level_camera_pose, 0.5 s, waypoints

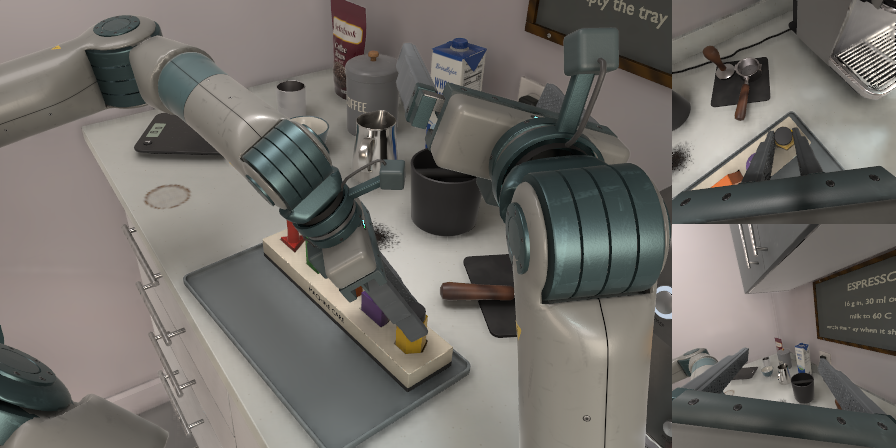R 126 232 551, -4 7 100, 96 29 1, 128. L 82 541 573, 52 85 5, 10 0 -99, 31. Camera 619, -1 58 82, 100 1 0
R532558388496507600596529501128 L521635393552585505510500401031

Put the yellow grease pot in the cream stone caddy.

L520640393552585506511500401022
